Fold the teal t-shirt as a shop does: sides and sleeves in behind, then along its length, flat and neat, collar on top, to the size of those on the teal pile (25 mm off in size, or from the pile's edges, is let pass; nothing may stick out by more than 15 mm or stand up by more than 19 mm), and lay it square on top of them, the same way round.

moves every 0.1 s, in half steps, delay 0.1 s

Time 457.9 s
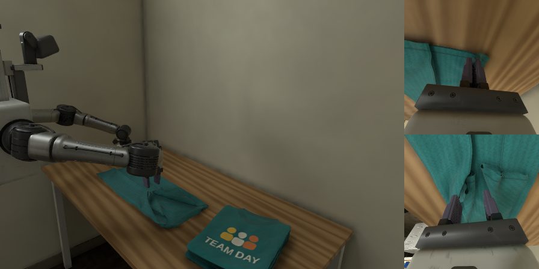C517 R446654540500600500574500568042e454589461 L394662631510599510572486568004e311591621

R513520485500506498500 L489508487506500494500
R513522483500506500500 L489510489506500494500
R513524485500508500500 L491510490504500492500
R511528487500508498500 L490512491504500494500
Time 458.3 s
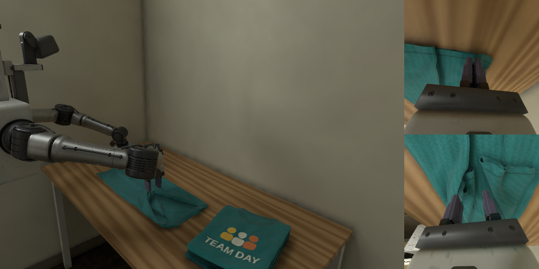C517 R448658537500600501577499564042e453590458 L391664629514598514571480568004e308591623

R509530488502508498500 L492514494504500496500
R509532490502508500500e500502496 L496516496504500496500
R509534490500508500500e500506500 L498518498e498504500
R506532494500508498500 L500518498502500498512e502502498
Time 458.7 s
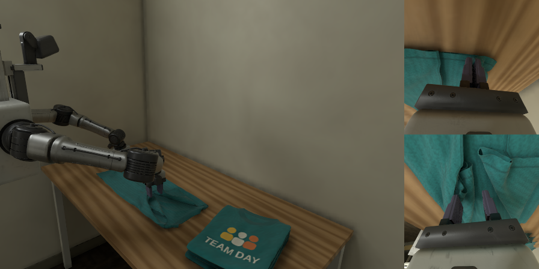C517 R450665535501600501581498559042e453592457 L390667628517597516570477567004e306592624

R502532496500508498500 L500512500
R500530498502506500500 L498510500
R500522500502504500500 L498506498
R500514500 L496504496498500502500
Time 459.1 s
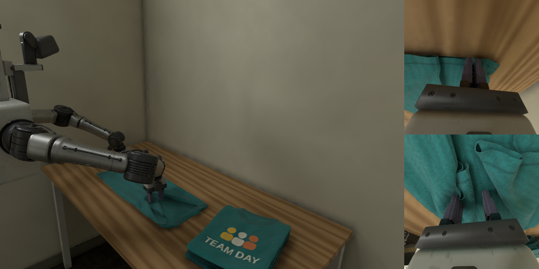C517 R450670534502600502583498556042e453594457 L390669628517597517570476567008e307593623

L494504496
R498508500500500500496 L494502496498500502500
R496508498
R494508496
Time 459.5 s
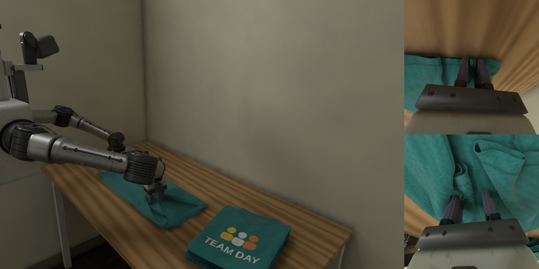C517 R450671534501600502583498555042e453594457 L389670627516597515570478567016e306593623

R492508496500500498505
R492508494500500498505 L496500500500500502500
R492508494500500498505 L496500498498500504500
R492508496500500498505 L494500496496500504500
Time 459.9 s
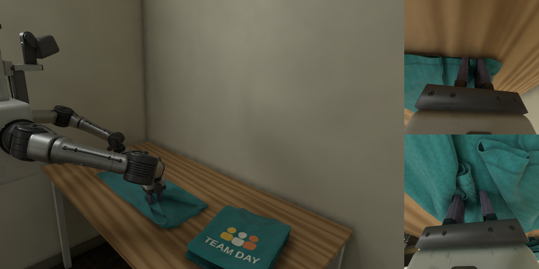C517 R449671533502600502583498555032e453594457 L389670627515598515571478567016e307593623

R490508493498500500505 L490502493492500508500
R490508493498500500505 L486502491490500509500
R490508493500500500505 L489500489489502511500
R490508493500500500505 L487500487489502511500
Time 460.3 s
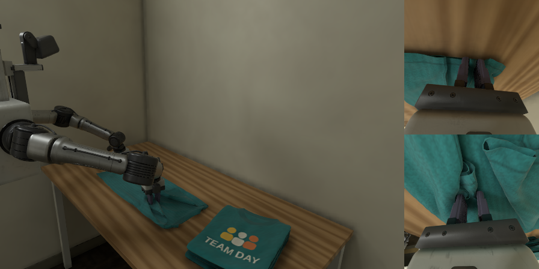C517 R448671533502600501583498555021e453594456 L388670625510599509572486568016e307594623

R490508493500500500505 L487502487489500511500
R490508493500500500505 L487502489489498511500
R490508493498500500505 L488502491491500510500
R492508496498500500505 L492500494494500506500
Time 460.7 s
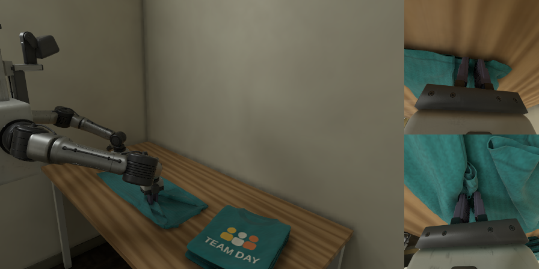C517 R447671532502600502584497555011e453594455 L385670623502600502572497569016e308594622

R494508498500500500505 L494492498498500504500
R496508498500500500505 L496480500
R496508498500500500505 L500462498
R496508498498500500505 L504450496
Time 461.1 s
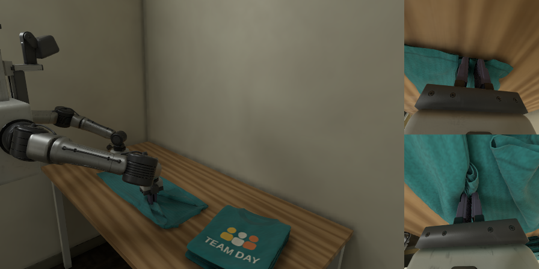C517 R447671532502600502584497555005e453594455 L385667622500600500573500569016e308592623

L508446494e502466504
R496508498500500500505 L510450493e504466502
L515454489e508472498
L515458487e510478497
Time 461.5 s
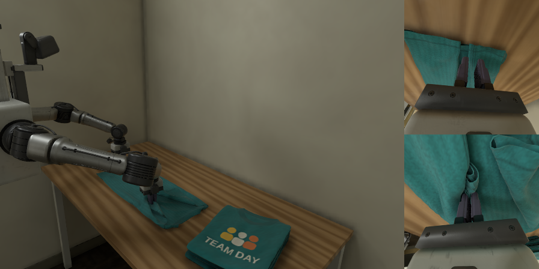C517 R447671532502600502584497554004e453595455 L387656621500600500573500569016e309586623

L515468489e514482495
L510482491
L504492494
hold
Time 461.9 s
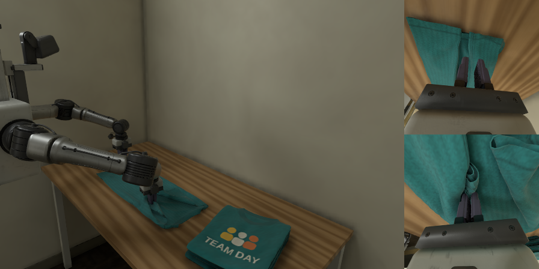C517 R447671532502600502584497554004e452594455 L390650618500600500573500569016e311583623

hold
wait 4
L496502500
hold
hold
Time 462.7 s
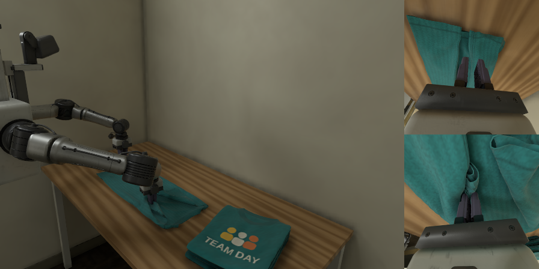C517 R447671532502600502584497554004e452594455 L390650619500600500573500569016e311583623

hold
R498504498
R498498498
R498488500
R502478502 L500500500
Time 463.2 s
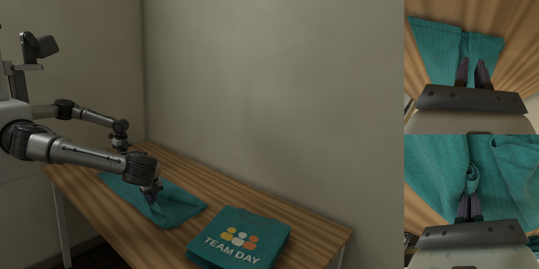C517 R446669532502600502584497555004e453594455 L389650619500600500573500569016e311583623

R508474506
R512476509
R511480511
R513484511
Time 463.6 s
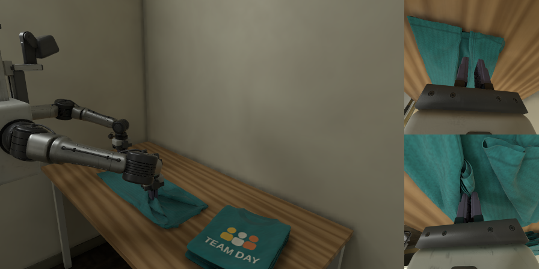C517 R449664533502600502584497555004e453592455 L390650619500600500573500569016e311583623

R512490509
R508494506
R504498504
hold
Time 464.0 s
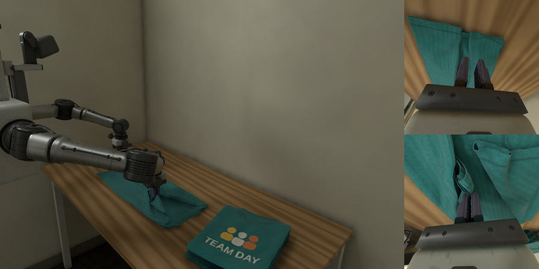C517 R450663535502600502584497555004e453591456 L390650619500600500573500569016e311583623

R500500500
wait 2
R504500502
R508502506
R515502513
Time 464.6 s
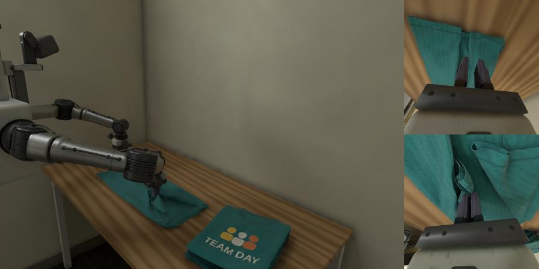C517 R451663535502600502584497555004e453592457 L390650619500600500573500569016e311583623

R521502517
R523504519
R525504519
R525504517
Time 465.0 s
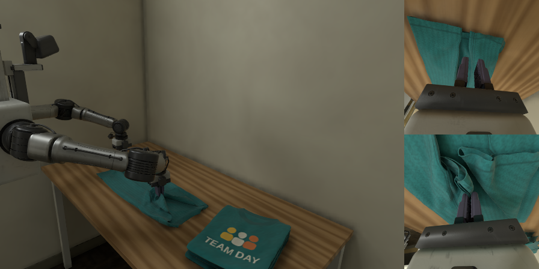C517 R456664539502600502584497555004e453592460 L390650619500600500573500569016e311583623

R523504517
R517502513
R512502509
hold
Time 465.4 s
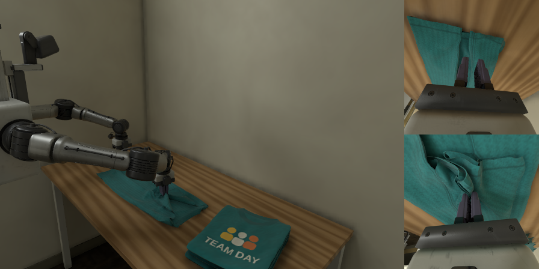C517 R460665542502600502584497555004e453593463 L390650619500600500573500569016e311583623

hold
hold
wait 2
R502508500
R502518502
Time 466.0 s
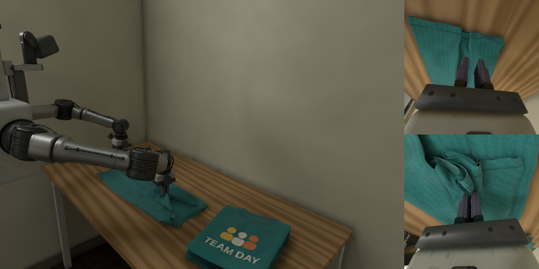C517 R460665542502600502584497555004e453593463 L390650619500600500573500569016e311583623

R502524502
R504522502500500500510e500504508
R504514500500500500508e501496510
R504504502500498500516e500500502
